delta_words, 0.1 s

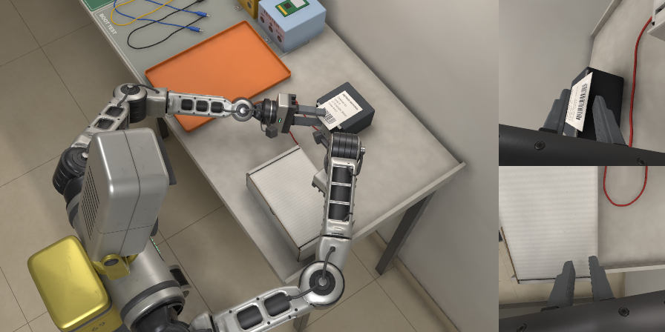R 193 1302 635, 0 100 0, 75 0 66, 20. L 182 1368 888, 99 14 -4, -14 98 -10, 31. Base. Camera 1450, 0 88 48, 100 0 0

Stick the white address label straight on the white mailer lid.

R right 0 L right 3 tipaway 0 B500500500
